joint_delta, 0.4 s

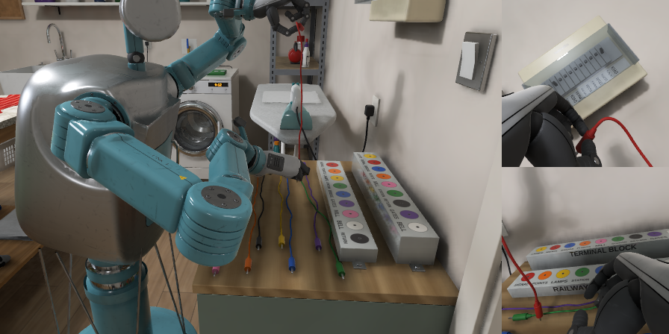R joints 87 35 -89 136 -163 71 -41, 479 24 73, 17 77 -61, 98 -21 -1, 10, tips 17 29 106, 18 65 108, 7 44 75. L joints 135 53 -68 131 57 -86 77, 506 163 413, 70 -17 -70, -71 -1 -71, 1, tips 17 -34 106, 18 -57 108, 6 -44 65. Torso joints 175. Base. Camera 445 -842 436, -7 93 -37, 100 7 0

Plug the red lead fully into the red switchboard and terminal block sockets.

R500500500500500500500501t500500500i499500500m500500499 L497502499504497501502499t500497499i501505497m500500500 B500500500
